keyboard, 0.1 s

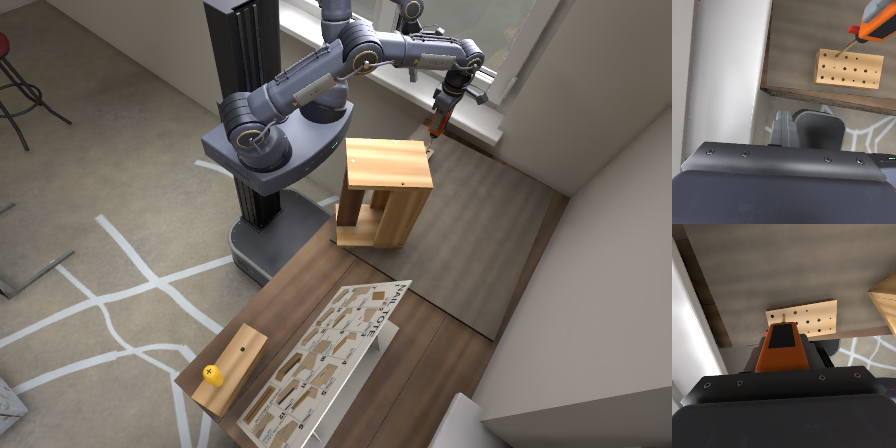R 395 767 881, 0 100 0, -61 0 -79, 42. L 334 757 1080, 28 94 -19, -54 -1 -84, 0. Base. Camera 970, 8 84 53, 100 -9 0

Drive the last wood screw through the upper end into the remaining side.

R> x10
